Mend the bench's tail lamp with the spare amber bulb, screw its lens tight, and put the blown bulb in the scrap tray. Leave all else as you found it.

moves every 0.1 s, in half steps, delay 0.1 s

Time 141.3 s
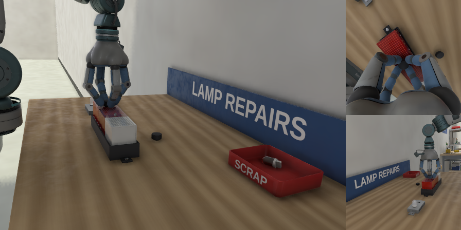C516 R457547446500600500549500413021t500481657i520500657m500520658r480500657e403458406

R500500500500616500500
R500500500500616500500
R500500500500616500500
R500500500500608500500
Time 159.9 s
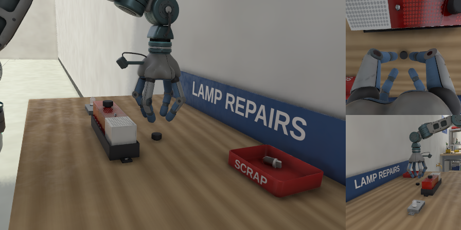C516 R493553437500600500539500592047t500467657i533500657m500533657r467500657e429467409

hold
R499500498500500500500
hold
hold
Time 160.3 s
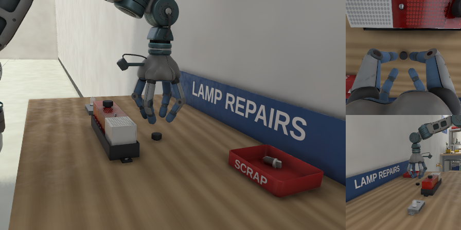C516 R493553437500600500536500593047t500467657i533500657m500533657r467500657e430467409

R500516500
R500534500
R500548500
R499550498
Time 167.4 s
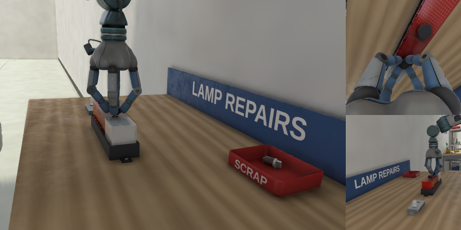C516 R466546425500600500600500502020t500482657i520500657m500522657r481500656e404458395

R500504500500618500500
R500504500500620500500
R500504500500620500500m499470482r525501485e500500504
R500504500501618502500m499470482r525501485
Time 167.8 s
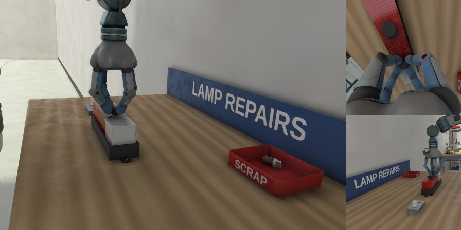C516 R466546425500600500568500426020t500482657i520500657m500522657r481500656e404458397

R502504499501618502500m499470482
R502502499498618501500m499470482
R502500499498618501500m499470482
R502498499500618500500m499470482
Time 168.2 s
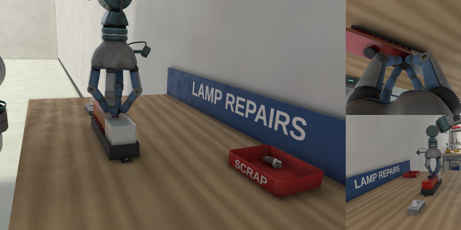C516 R467546425500600500490500401020t500482657i520500657m500522657r481500656e404458398

R501496497500618500500m499470482e496500506
R501496497500592500500m498470482
R499496498500548500500m498470482
Rm498470482
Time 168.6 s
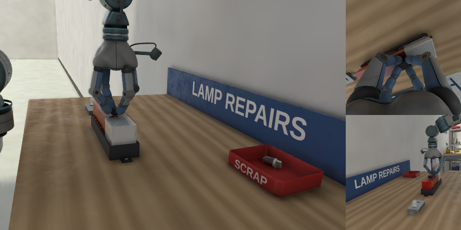C516 R467546425500600500422500437020t500482657i520500657m500522657r481500657e403458400

Rm498470482
Rm498470482
Rt500514493i478500488m499477487r519500490
R500498500500498500500t500505498i492500497m500492497r507500497
R500500500500494500500t500499500i501500500m500501500r499500500
R499500498500480500500t500497500i503500500m500503500r497500500
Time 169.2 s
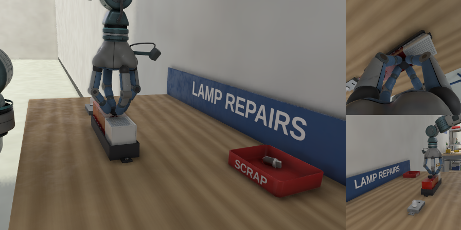C516 R467546425500600500419500442021t500482657i521500657m500522657r480500657e403458401

R499502498500462500500t500495500i505500500m500505500r495500500
R500502500500430500500t500492500i507500500m500507500r493500500
R500500500500400500500t500492500i504500500m500504500r493500500
R500500500500384500500t500496500m500501500r497500500
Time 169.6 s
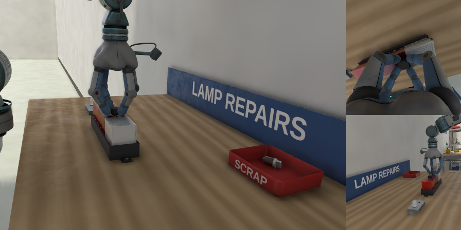C516 R467546425500600500438500422031t500476657i525500657m500527657r476500657e403458400

R500500500500382500500
R500500500500382500500
R500500500500380500500
R499500498501380502500
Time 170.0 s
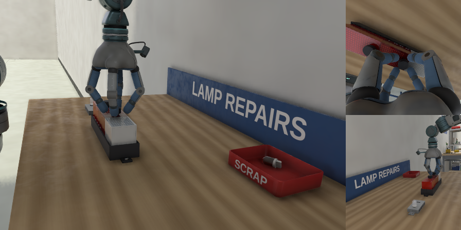C516 R467546425500600500506500400037t500472657i528500657m500528657r472500657e404458398

R500500500501382502500
R500500500500382500500
R500500500500382500500e503502486
R500500500500382500500
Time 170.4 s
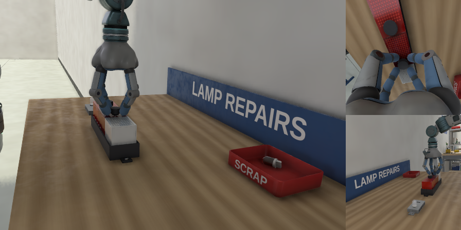C516 R467546425500600500586500448037t500472657i528500657m500528657r472500657e405458397

R499500498500380500500
R500500500500380500500
R500500500500382500500
R500500500500382500500
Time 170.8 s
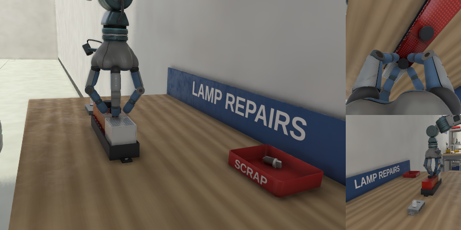C516 R467546425500600500595500531037t500472657i528500657m500528657r472500657e405459395

R500500500500382500500
R500500500500380500500
R500500500500380500500
R500500500500382500500
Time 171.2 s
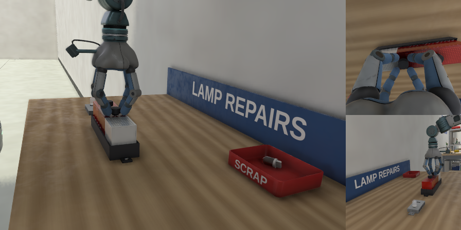C516 R467546425500600500539500592037t500472657i528500657m500528657r472500657e405459394

R500500500500382500500
R500500500500382500500
R500498500500380500500
R500498500499380498500
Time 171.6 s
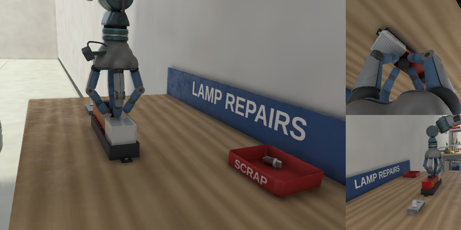C516 R467546425500600500456500590037t500472657i528500657m500528657r472500657e406459393

R500500500499382498500
R500500500500382500500
R500500500500388500500
R500500500500428500500
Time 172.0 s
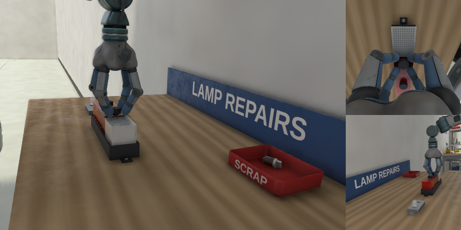C516 R467546425500600500403500526037t500472657i528500657m500528657r472500657e406459393

R500500500500472500500
R500500500
hold
hold
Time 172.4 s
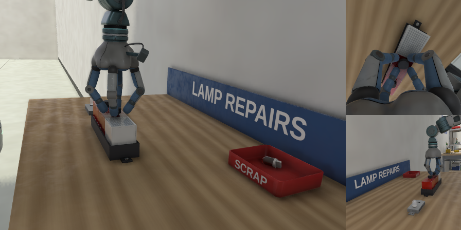C516 R467546425500600500400500493037t500472657i528500657m500528657r472500657e406459393

R500500500500502500500t500505500i495500500m500495500r504500500
R500500500500506500500
R500500500500510500500t500505500i495500500
R500500500500516500500t500505500i495500500m500495500r504500500
R500500500500532500500t500505500i495500500m500495500r504500500
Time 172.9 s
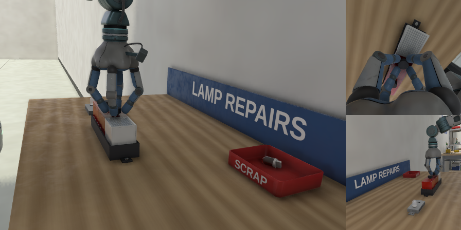C516 R467546425500600500400500497028t500477657i523500657m500524657r476500657e406459393

R500500500500552500500t500505500i495500500m500495500
R498500501500578500500t500501499i498500499m500498499r501500500e500502496
R498502501500602500500t500508496i488500494m500487494r511500495
R500502500500614500500t500515492i477500487m500477487r521500489
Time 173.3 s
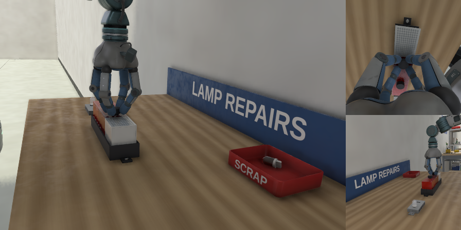C516 R467546425500600500406500533024t500479658i521500658m500522658r478500658e406459393

R500500500500616500500t500520489i471500482m500470482r529500483
R500500500500616500500
R500500500500616500500r527500484
R500498500500616500500
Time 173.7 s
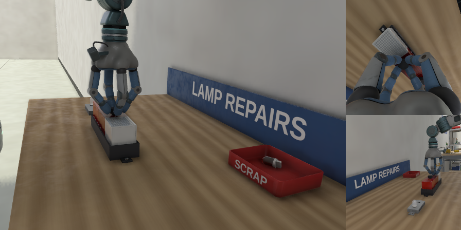C516 R467546425500600500451500587021t500481657i519500657m500520657r480500657e405459393

R500500500500616500500
R502500499500618500500
R502500499500618500500
R502500499500616500500e502500499
